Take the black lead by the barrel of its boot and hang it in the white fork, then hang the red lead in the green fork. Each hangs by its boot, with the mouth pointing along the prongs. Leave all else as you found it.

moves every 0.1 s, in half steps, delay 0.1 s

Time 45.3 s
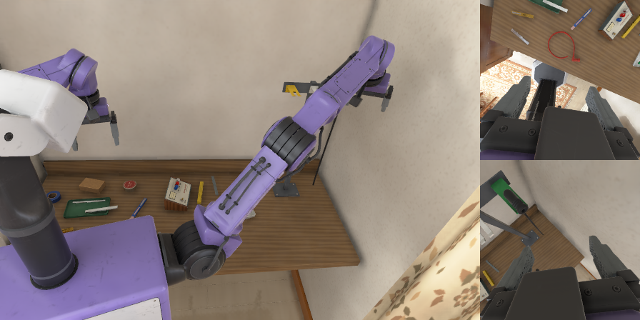C539 R606602454536582544588487454094e534587368 L411632418500600500593500536094e363591348

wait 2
R497502495
hold
R497502495
hold
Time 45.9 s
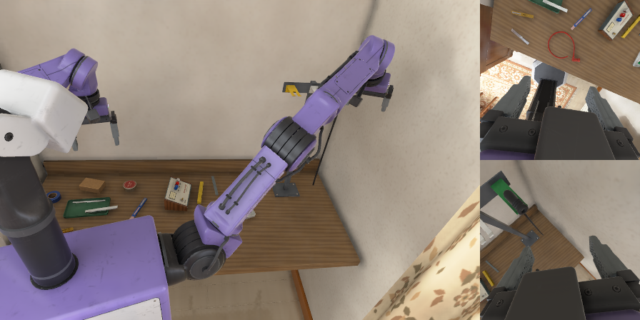C539 R606602454536582544588487454094e534587368 L411632418500600500593500536094e363591348

hold
R496506505511492499460e481494515
R496508513525484499460e470478504
R499508516536478498460e463470498
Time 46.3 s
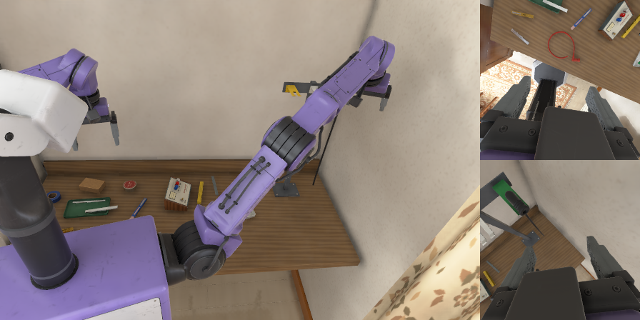C539 R606602455535581547589488455071e534587368 L412632418500600500593500536094e363591348

R500506513540476499489e465474498
R503504511540476497500e474482505
R502504513540476497500e481490509
R504504514540476497500e490500512
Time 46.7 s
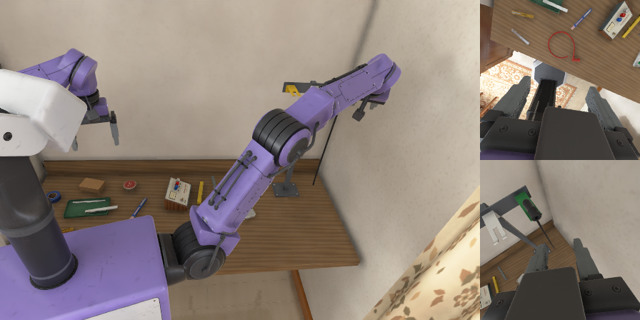C539 R606603459527568569594496467045e529581365 L411632418500600500593500536094e363591348

R502504515540476499500e497506516
R502504515540476499500e505512518
R501504517540476499500e511518520
R501506517540476497500e516524523
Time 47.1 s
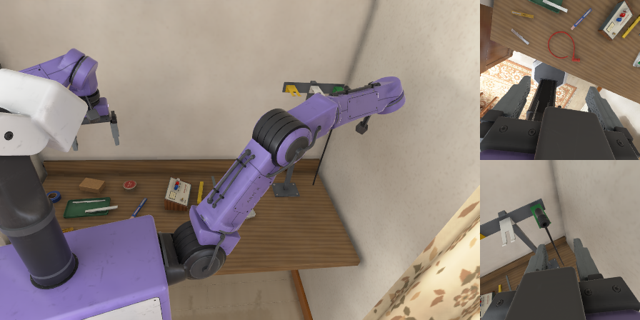C539 R606604462517550585598501480045e529581364 L411632418500600500593500536094e362591348

R499504518540476497500e522530525
R497502518540478497500e526532526
R495502517540476499500e528538527
R495498517538478499500e531540528
